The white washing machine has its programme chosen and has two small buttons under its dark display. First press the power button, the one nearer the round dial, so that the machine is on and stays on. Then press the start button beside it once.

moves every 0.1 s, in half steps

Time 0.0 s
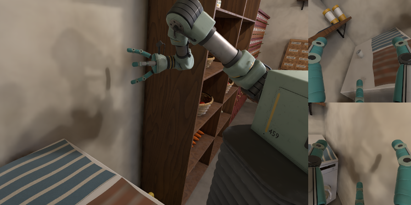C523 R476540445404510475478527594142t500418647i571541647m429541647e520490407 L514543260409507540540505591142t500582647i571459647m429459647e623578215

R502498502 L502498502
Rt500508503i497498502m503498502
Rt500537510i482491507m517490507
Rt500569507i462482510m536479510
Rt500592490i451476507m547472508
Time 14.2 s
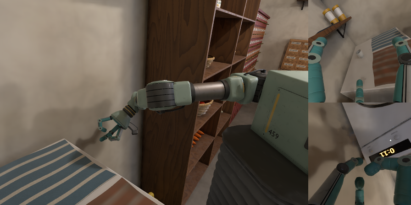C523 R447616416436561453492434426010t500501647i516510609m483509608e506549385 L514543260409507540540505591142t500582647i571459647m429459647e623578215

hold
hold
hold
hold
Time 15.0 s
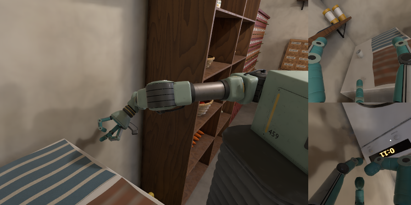C523 R447616416436561453492434426010t500501647i516510609m483509608e506549385 L514543260409507540540505591142t500582647i571459647m429459647e623578215

hold
hold
hold
hold
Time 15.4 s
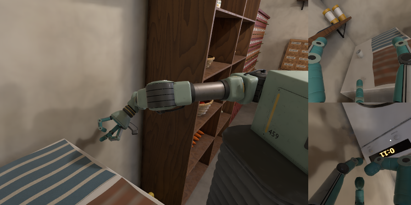C523 R447616416436561453492434426010t500501647i516510609m483509608e506549385 L514543260409507540540505591142t500582647i571459647m429459647e623578215

hold
hold
hold
hold
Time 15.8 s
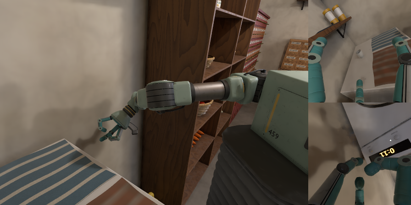C523 R447616416436561453492434426010t500501647i516510609m483509608e506549385 L514543260409507540540505591142t500582647i571459647m429459647e623578215

hold
hold
hold
hold
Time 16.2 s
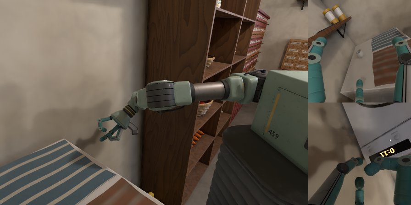C523 R447616416436561453492434426010t500501647i516510609m483509608e506549385 L514543260409507540540505591142t500582647i571459647m429459647e623578215

hold
hold
hold
hold
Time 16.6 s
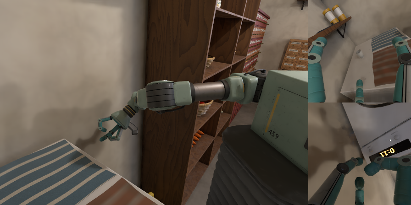C523 R447616416436561453492434426010t500501647i516510609m483509608e506549385 L514543260409507540540505591142t500582647i571459647m429459647e623578215

hold
hold
hold
hold
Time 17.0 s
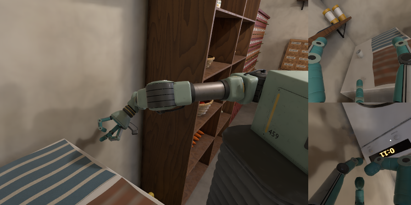C523 R447616416436561453492434426010t500501647i516510609m483509608e506549385 L514543260409507540540505591142t500582647i571459647m429459647e623578215

hold
hold
hold
hold
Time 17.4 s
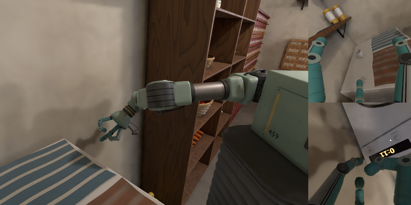C523 R447616416436561453492434426010t500501647i516510609m483509608e506549385 L514543260409507540540505591142t500582647i571459647m429459647e623578215

done
